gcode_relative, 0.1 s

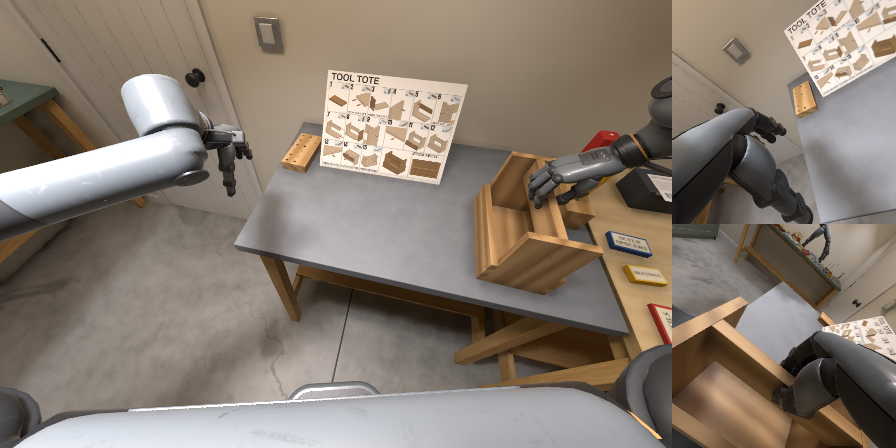R 487 -506 184, 0 -2 -100, 28 96 -2, 11, tips 17 36 123, 25 64 125, 6 64 124, -14 63 120. L 559 188 244, 0 2 -100, -100 6 0, 96, tips 16 11 122, 29 -104 124, 6 -104 124, -18 -105 121. Base. Head -3 53. Camera 126 -6 620, 59 -3 -80, -5 -100 0

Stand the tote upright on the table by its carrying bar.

T1 G91 G1 X-1.0 Y0.1 Z0.0 A0.0 B0.0 C0.0 S0.0
T1 M100 (thumb) -3.0 -21.0 10.0
T1 M100 (index) 1.0 13.0 5.0
T1 M100 (middle) 0.0 7.0 3.0
T1 M100 (ring) 0.0 1.0 0.0
